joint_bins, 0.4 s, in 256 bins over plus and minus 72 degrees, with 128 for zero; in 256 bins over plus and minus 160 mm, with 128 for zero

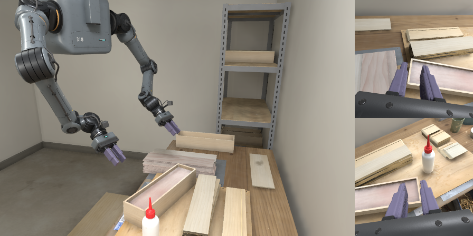R joints 60 32 -146 101 56 -67 -91, 408 -201 277, 78 -4 -63, -5 -100 0, 27. L joints 5 45 -67 102 35 -38 -134, 429 215 276, 77 -4 -63, -5 -100 0, 27. Torso joints 787. Base. Camera 1068 -878 731, -48 83 -29, 86 50 1

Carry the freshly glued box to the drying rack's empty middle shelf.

129 128 127 130 129 127 127 73 128 129 129 130 128 127 127 73 113 128 128 128
